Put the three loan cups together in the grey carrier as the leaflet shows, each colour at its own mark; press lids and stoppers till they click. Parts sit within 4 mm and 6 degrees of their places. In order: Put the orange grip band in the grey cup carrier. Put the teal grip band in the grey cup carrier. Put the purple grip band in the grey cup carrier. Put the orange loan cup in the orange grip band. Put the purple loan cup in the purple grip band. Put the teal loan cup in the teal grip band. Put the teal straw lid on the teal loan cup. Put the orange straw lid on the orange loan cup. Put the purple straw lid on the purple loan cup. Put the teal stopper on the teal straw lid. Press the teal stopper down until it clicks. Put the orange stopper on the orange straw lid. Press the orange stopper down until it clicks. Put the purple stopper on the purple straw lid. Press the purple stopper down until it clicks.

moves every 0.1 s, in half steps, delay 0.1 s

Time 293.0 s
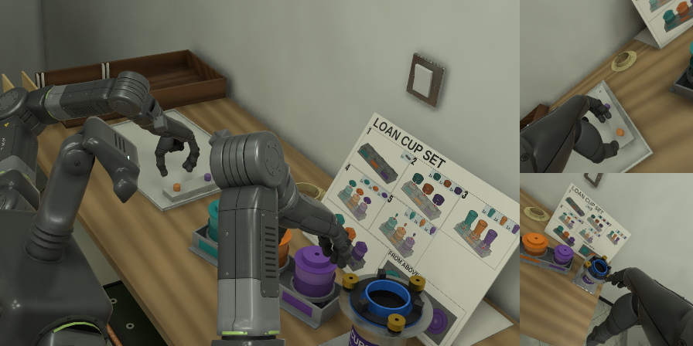C530 R527648460500600500587500550096t515488623i521606624m504606625r487607622l472604602e508658395 L471700604500600500417500444043t516482624i524425625m506425625r490460566l478461560e383681618

L498498498
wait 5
L502512500t499496500i500505500m500505500
L504526498
L504538498i500505500m500505500
L500538498t500497500
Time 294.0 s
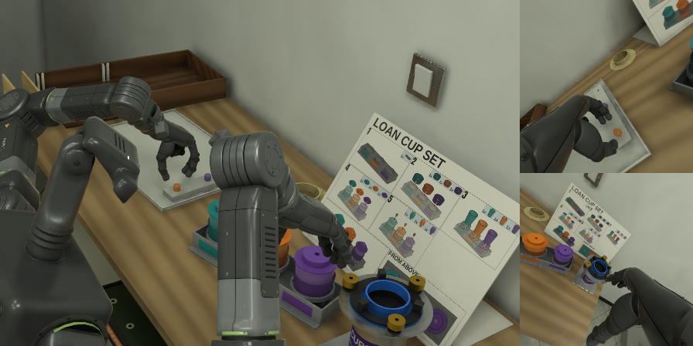C530 R527648459500600500587500550096t515488623i521606624m504606625r487607622l472604602e508658395 L472703604500600500418500443036t515480624i524429625m506428625r490460566l478461560e383682619

L498532500t500499500
L498522500t501494499i499503499m500503499r500500498l501499498
L498510498t500501500i499500500m500501500r500500501l501500500
Lt500497500i500501500m500502500r500501500l500500499
Lt500500501i500498501m500498501r500500501l500500501
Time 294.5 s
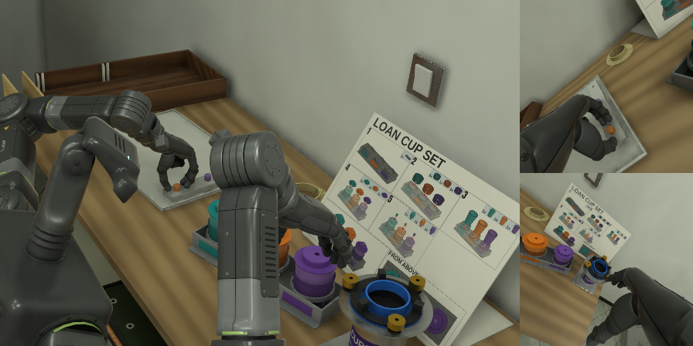C530 R527648460500600500587500550096t515488623i521606624m504606625r487607622l472604602e508658395 L472710604500600500417500444029t515476624i523432625m506432625r490460566l479461559e381685619

Lt500498500i500501500m500501500
Lt500501500i500499500m500499500
Lt500496500i500505500m500505500
Lm500505500
Li500505500m500505500
Lt500496500i500506500m500505500
Lt500496500i500505500m500505500
